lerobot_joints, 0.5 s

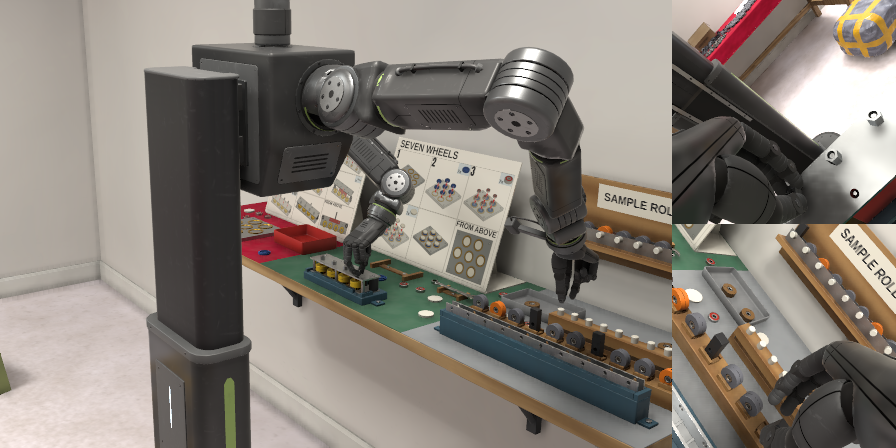R joints -19 101 -21 119 42 -17 48, 402 -379 151, 0 0 -100, 96 29 0, 16, tips 12 25 104, 20 54 105, 5 54 106, -8 33 55, -18 33 50. L joints 80 27 -122 94 112 -72 -127, 345 129 65, 0 -1 -100, 100 -7 1, 2, tips 14 -30 104, 20 -45 105, 5 -44 105, -8 -35 47, -18 -34 43. Torso joints 824. Base. Camera -706 -1219 640, 57 78 -27, 81 -59 1
{"right_j1.pos": -18.9, "right_j2.pos": 101.4, "right_j3.pos": -21.4, "right_j4.pos": 119.1, "right_j5.pos": 42.1, "right_j6.pos": -16.7, "right_j7.pos": 48.3, "right_grip.pos": 20, "right_thumb_x.pos": 12.3, "right_thumb_y.pos": 25.0, "right_thumb_z.pos": 104.3, "right_index_x.pos": 20.1, "right_index_y.pos": 53.7, "right_index_z.pos": 105.4, "right_middle_x.pos": 5.0, "right_middle_y.pos": 54.1, "right_middle_z.pos": 105.7, "right_ring_x.pos": -8.3, "right_ring_y.pos": 33.5, "right_ring_z.pos": 55.4, "right_little_x.pos": -18.0, "right_little_y.pos": 33.1, "right_little_z.pos": 50.2, "left_j1.pos": 80.0, "left_j2.pos": 27.2, "left_j3.pos": -122.5, "left_j4.pos": 94.2, "left_j5.pos": 112.2, "left_j6.pos": -71.8, "left_j7.pos": -127.2, "left_grip.pos": 2, "left_thumb_x.pos": 14.4, "left_thumb_y.pos": -30.4, "left_thumb_z.pos": 104.1, "left_index_x.pos": 19.9, "left_index_y.pos": -45.3, "left_index_z.pos": 104.6, "left_middle_x.pos": 5.4, "left_middle_y.pos": -44.4, "left_middle_z.pos": 104.9, "left_ring_x.pos": -8.1, "left_ring_y.pos": -34.9, "left_ring_z.pos": 47.3, "left_little_x.pos": -18.0, "left_little_y.pos": -33.9, "left_little_z.pos": 43.1, "t1.pos": 824.1, "forward.pos": 0.0, "left.pos": 0.0, "turn_left.pos": 0.0}

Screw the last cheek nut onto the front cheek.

{"right_j1.pos": -19.5, "right_j2.pos": 100.8, "right_j3.pos": -20.9, "right_j4.pos": 118.9, "right_j5.pos": 42.0, "right_j6.pos": -16.9, "right_j7.pos": 47.9, "right_grip.pos": 20, "right_thumb_x.pos": 12.3, "right_thumb_y.pos": 24.6, "right_thumb_z.pos": 104.4, "right_index_x.pos": 20.1, "right_index_y.pos": 53.8, "right_index_z.pos": 105.3, "right_middle_x.pos": 5.0, "right_middle_y.pos": 54.2, "right_middle_z.pos": 105.7, "right_ring_x.pos": -8.3, "right_ring_y.pos": 33.4, "right_ring_z.pos": 55.3, "right_little_x.pos": -17.8, "right_little_y.pos": 33.1, "right_little_z.pos": 50.3, "left_j1.pos": 90.4, "left_j2.pos": 5.6, "left_j3.pos": -140.3, "left_j4.pos": 104.8, "left_j5.pos": 90.6, "left_j6.pos": -75.7, "left_j7.pos": -160.7, "left_grip.pos": 0, "left_thumb_x.pos": 12.3, "left_thumb_y.pos": -38.8, "left_thumb_z.pos": 101.8, "left_index_x.pos": 18.8, "left_index_y.pos": -40.8, "left_index_z.pos": 102.9, "left_middle_x.pos": 5.0, "left_middle_y.pos": -39.6, "left_middle_z.pos": 102.6, "left_ring_x.pos": -9.1, "left_ring_y.pos": -35.9, "left_ring_z.pos": 46.3, "left_little_x.pos": -18.0, "left_little_y.pos": -34.9, "left_little_z.pos": 43.0, "t1.pos": 826.5, "forward.pos": 0.0, "left.pos": 0.0, "turn_left.pos": 0.0}
